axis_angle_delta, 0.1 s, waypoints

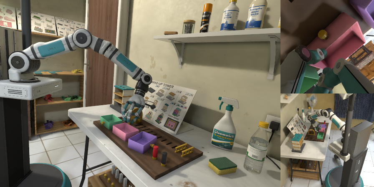R 677 -56 824, -23 -46 -86, -70 -53 47, 29, tips 0 -14 147, -20 7 93, 16 21 147, -15 21 147, -47 -15 147. Base. Camera 730 -898 1153, -1 98 -20, 99 3 10

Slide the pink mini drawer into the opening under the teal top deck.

position: 0.0 0.2 -0.1; rotation: -0.45 -0.24 0.86 0.4; gripper: 2.8; thumb: 0.0 0.0 0.0; index: 0.0 0.0 0.1; middle: 0.0 0.1 0.0; ring: -0.1 0.1 0.0; little: 0.0 0.0 0.0
base: 0.1 0.0 0.0
